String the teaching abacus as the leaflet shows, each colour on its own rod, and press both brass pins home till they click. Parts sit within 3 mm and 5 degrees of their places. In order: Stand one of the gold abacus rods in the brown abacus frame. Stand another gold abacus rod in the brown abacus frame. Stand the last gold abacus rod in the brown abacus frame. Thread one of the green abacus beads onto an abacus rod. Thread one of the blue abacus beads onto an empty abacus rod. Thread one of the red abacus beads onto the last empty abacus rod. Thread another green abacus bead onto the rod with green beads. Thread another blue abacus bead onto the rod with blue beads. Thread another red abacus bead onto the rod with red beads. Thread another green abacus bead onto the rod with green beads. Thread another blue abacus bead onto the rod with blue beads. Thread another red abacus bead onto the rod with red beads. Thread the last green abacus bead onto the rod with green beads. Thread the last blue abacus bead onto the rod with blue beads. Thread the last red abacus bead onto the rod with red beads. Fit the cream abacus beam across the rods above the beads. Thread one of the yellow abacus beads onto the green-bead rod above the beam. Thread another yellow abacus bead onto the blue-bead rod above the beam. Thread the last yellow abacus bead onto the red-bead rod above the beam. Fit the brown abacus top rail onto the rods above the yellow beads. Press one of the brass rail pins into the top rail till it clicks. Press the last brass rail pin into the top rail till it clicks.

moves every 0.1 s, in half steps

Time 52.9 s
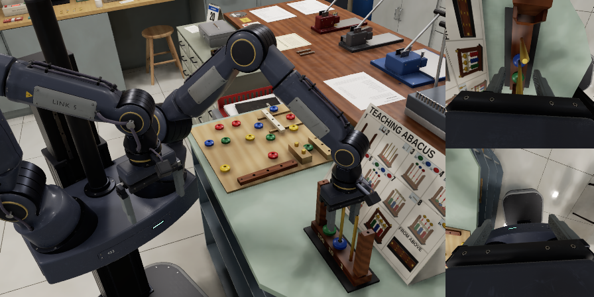C535 R453647410500600500422500437110e381558409 L560692432500600500405500469052e509584466

L498476500
L498450500
L497422504500498498500
L495402507500494500500
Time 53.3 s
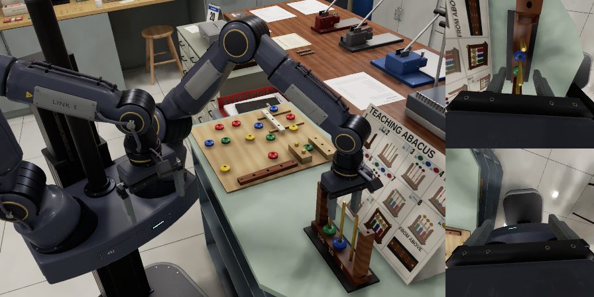C535 R453647410500600500422500437110e381558409 L560680432500600500405500468052e506580469

L491398521500492500500
L488408537502490500500
L482442560502490500500
L475474579500490500500
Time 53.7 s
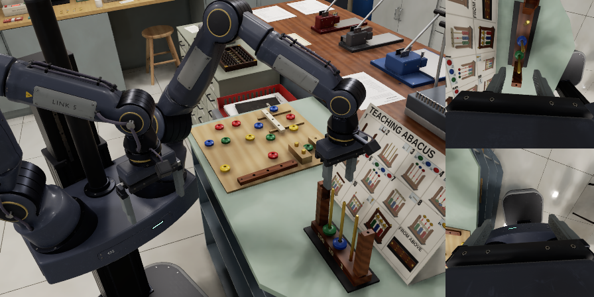C535 R453647410500600500422500437110e381558409 L556664442500600500408500461052e498571478

L473506591500490500500
L472528597500488500500
L470542596500488500500
L470546594500488500500
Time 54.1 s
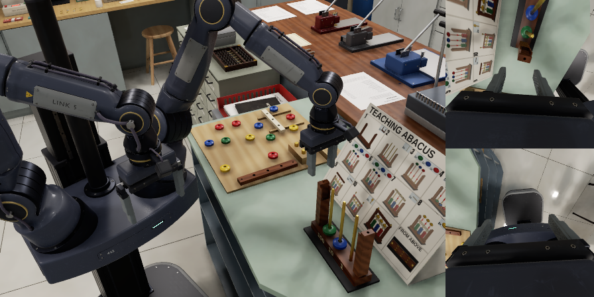C535 R453647410500600500422500437110e381558409 L551671463500600500412500453052e492567488

L472550595500486500500
L473550593502486500500
L471550592502488500500
L472548595500488500500
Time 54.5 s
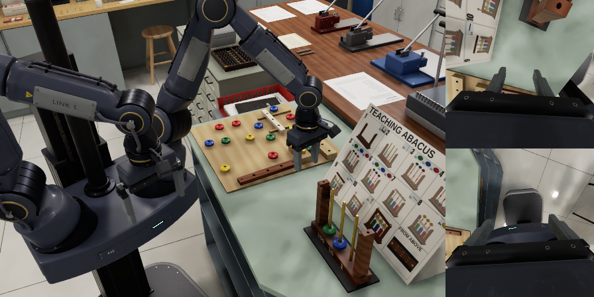C535 R453647410500600500422500437110e381558409 L545683483500600500417500445052e492567493

L472548597500486500500
L470546596500486500500
L470542594500488500500
L472540597502488500500
